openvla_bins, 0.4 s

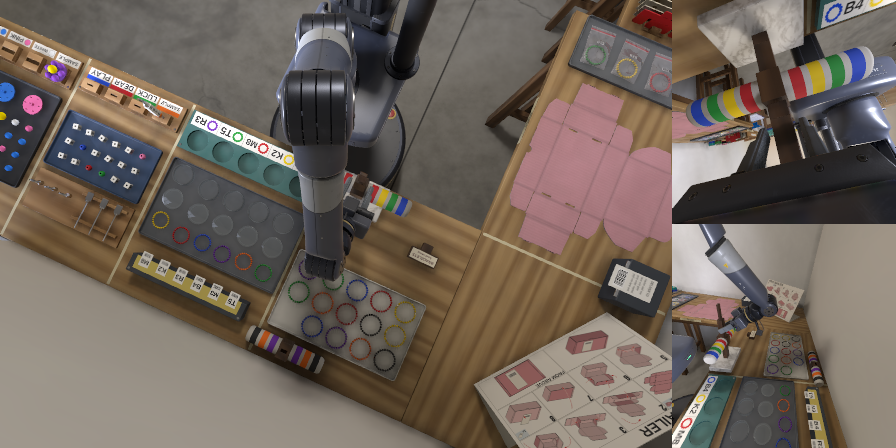R 54 -85 917, 34 -71 62, -91 -41 3, 44. Base. Camera 1108, -1 -7 -100

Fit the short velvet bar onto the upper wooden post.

111 172 116 117 116 153 101 128 128 128
